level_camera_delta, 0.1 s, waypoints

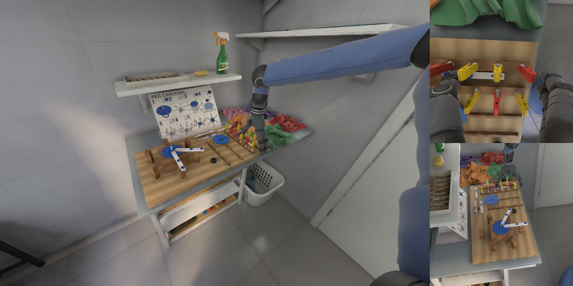R 208 468 664, 0 100 0, 50 0 -86, 152, tips 0 -91 176, 15 90 178, -15 90 178. Base. Head -10 35. Camera 516, 0 58 82, 100 0 0

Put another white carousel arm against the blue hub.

R515500475500500500499t500501501i500500500m500500500 B500501500 E501500
